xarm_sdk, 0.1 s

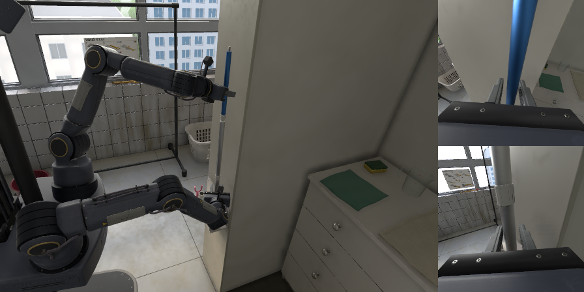R 636 161 838, 24 96 -14, 97 -24 0, 32. L 646 154 1303, 81 47 -35, 50 -86 0, 30. Base. Camera 344 -795 1715, 24 80 -55, 97 -24 7
right.set_servo_cartesian([636.1, 160.9, 837.9, -179.8, -82.0, 76.0])
right.set_gripper_position(247)
left.set_servo_cartesian([646.0, 154.4, 1303.4, -179.8, -69.4, 30.1])
left.set_gripper_position(231)
base.move(0.0, 0.0, 0.0)

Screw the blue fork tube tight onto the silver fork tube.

right.set_servo_cartesian([639.3, 160.7, 838.9, -181.1, -82.4, 67.3])
left.set_servo_cartesian([646.2, 155.2, 1298.7, -179.5, -78.7, 31.3])
base.move(0.0, 0.2, 0.0)
